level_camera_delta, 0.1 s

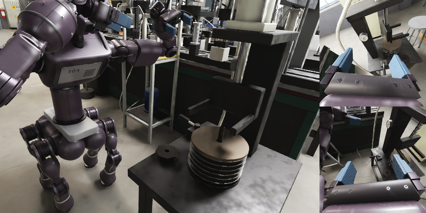R -134 47 780, 83 38 41, 50 -18 -84, 94. L 102 50 992, 66 33 -68, -74 43 -51, 94. Camera 573, 2 43 90, 100 -6 0

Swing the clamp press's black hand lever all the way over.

hold
